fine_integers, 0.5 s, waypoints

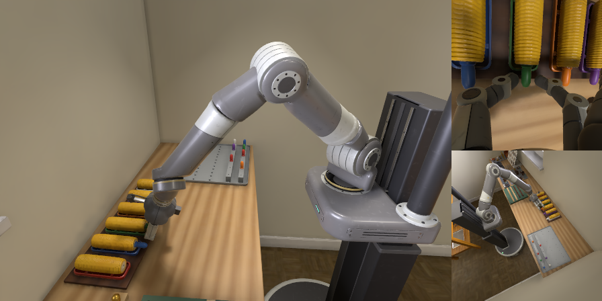R 691 25 45, 35 -31 -88, -7 -95 31, 26, tips 0 -26 176, 30 118 162, 0 24 178, -30 119 162. Base. Camera 413 692 660, 4 -90 -43, -100 -4 1
69089,2545,4534,27692,-116,5222,2598,0,-2568,17573,3034,11842,16219,0,2359,17805,-3035,11888,16164,0,0,0

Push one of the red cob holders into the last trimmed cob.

66615,-418,9159,27669,449,4455,2644,0,-2539,17563,3034,12442,15719,0,2335,17797,-3034,12478,15719,-1,0,4
